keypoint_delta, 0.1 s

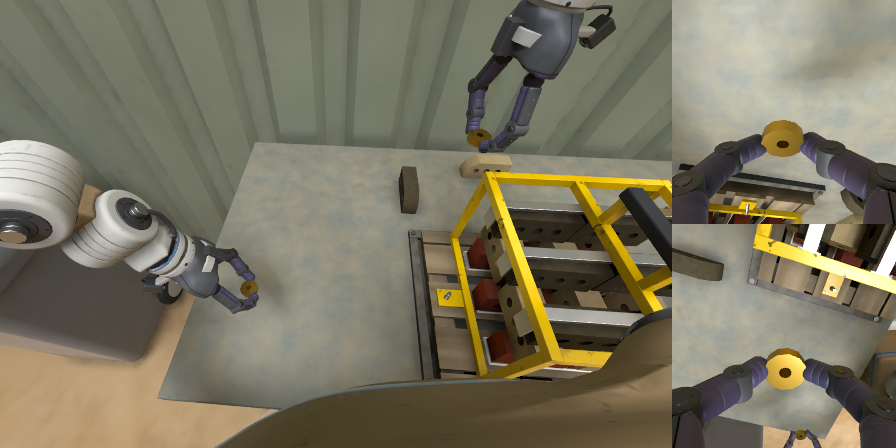R 196 239 331, -8 100 -1, 18 1 -98, 21, tips 0 -18 145, 0 19 145. L -150 466 213, 40 91 13, -31 0 95, 22, tips 0 19 145, 0 -19 146. Base. Camera 611, 0 80 60, 100 0 0

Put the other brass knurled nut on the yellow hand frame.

R517475496505501484499500514t500528485i500459476 L500500500505500485496500514t500486495i500520492
